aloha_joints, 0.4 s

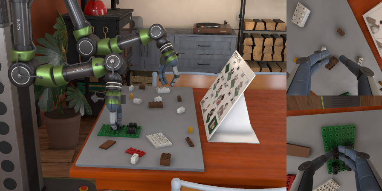R joints -1 -10 112 -30 -102 -94, 393 -241 49, 0 18 -98, 2 98 18, 9, tips 0 -10 142, 12 16 147, -12 15 147. L joints -6 13 96 22 -75 146, 589 127 114, 0 0 -100, 76 -65 0, 25, tips 0 21 145, 12 -21 146, -12 -21 146. Torso joints 631. Base. Camera 604 -1505 610, -8 94 -33, 100 8 0
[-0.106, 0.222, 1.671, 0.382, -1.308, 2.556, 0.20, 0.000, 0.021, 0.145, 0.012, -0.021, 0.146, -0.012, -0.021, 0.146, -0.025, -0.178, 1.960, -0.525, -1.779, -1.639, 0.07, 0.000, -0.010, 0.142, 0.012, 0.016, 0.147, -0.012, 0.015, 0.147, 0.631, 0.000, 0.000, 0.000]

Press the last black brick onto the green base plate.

[-0.106, 0.222, 1.670, 0.382, -1.307, 2.555, 0.20, 0.000, 0.021, 0.145, 0.012, -0.021, 0.146, -0.012, -0.021, 0.146, 0.046, -0.182, 1.950, -0.439, -1.742, -1.682, 0.00, 0.000, 0.015, 0.128, 0.012, -0.010, 0.135, -0.012, -0.011, 0.135, 0.631, 0.000, 0.000, 0.000]
